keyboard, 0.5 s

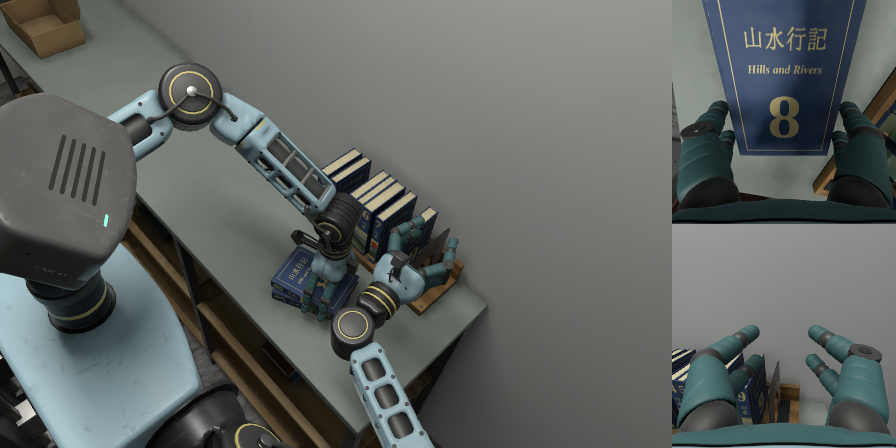R 213 697 529, 63 -9 77, 77 0 -63, 50, tips 19 -33 131, 19 33 131, -19 33 131, -19 -33 131. L 51 903 554, 0 100 0, 50 0 87, 112, tips 19 66 131, 19 -66 131, -19 -65 131, -19 65 131. Base. Camera 1748, 5 78 62, 100 -7 0

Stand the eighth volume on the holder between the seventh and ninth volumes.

R> f1 L> r3 x26 thumb 0 -29 3 index 0 43 2 middle 0 44 1 ring 0 -43 2
